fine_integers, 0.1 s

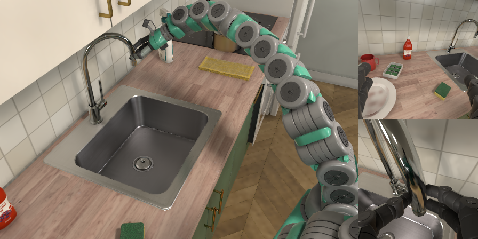R 882 -163 1161, 63 53 -57, 64 -77 0, 16, tips 0 -17 144, 12 16 145, -12 17 146. L 221 508 1252, 94 -17 -29, -14 -99 9, 126, tips 0 75 145, 12 -74 147, -12 -74 147. Camera 30 541 1754, 51 -57 -64, -75 -66 0
88208,-16278,116148,-23757,-8662,-12512,1625,0,-1720,14415,1152,1568,14522,-1151,1663,14551,22063,50788,125239,24029,-899,17604,12610,0,7515,14544,1151,-7409,14653,-1152,-7409,14653

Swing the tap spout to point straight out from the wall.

86949,-15906,116144,-24070,-8218,-12582,103,0,265,13521,1151,75,13923,-1151,130,13964,22071,50778,125240,24028,-901,17604,12610,0,7515,14544,1152,-7410,14652,-1151,-7410,14652
